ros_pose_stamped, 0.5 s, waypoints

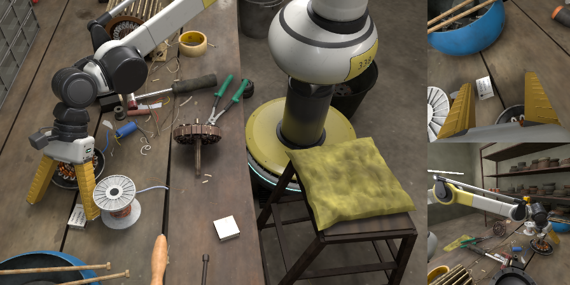R 22 -934 777, 29 -53 -80, -88 -47 0, 111. Camera 570 -1017 1526, -47 44 -76, 69 72 -1
pose: {position: {x: 0.0217, y: -0.9337, z: 0.7769}, orientation: {x: 0.814, y: -0.486, z: 0.274, w: 0.161}}
gripper: {position: 0.1110}

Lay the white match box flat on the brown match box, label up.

pose: {position: {x: 0.0216, y: -0.9333, z: 0.7767}, orientation: {x: 0.814, y: -0.486, z: 0.274, w: 0.161}}
gripper: {position: 0.0734}
